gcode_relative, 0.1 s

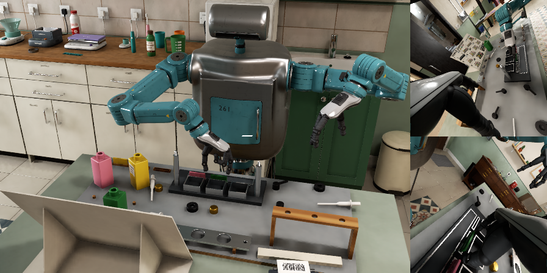R 445 -6 81, 11 -1 -99, 0 100 -1, 40, tips 15 9 125, 15 84 125, 6 44 66. L 466 330 254, 0 0 -100, -70 71 0, 96, tips 15 12 123, 21 -106 124, 4 -106 125. Base. Camera 1622 247 834, -86 -21 -46, -24 97 0

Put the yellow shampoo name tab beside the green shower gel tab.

T1 G91 G1 X-2.8 Y-19.9 Z4.8 A0.0 B0.0 C0.0 S40.2
T1 M100 (middle) 0.0 -0.2 3.0
